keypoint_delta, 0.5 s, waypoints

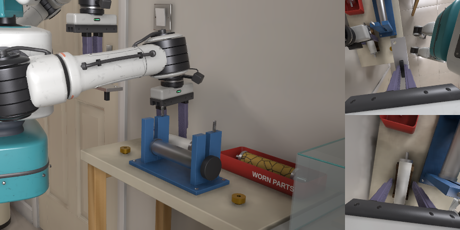R 14 352 1174, 5 100 5, -68 7 -73, 70. L -211 169 1157, 0 100 0, -75 0 -66, 13. Base. Camera 1201, 1 23 97, 100 -3 0

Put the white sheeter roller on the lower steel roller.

R500499500470504468531498533 L500499500510500509490500491 B500500500
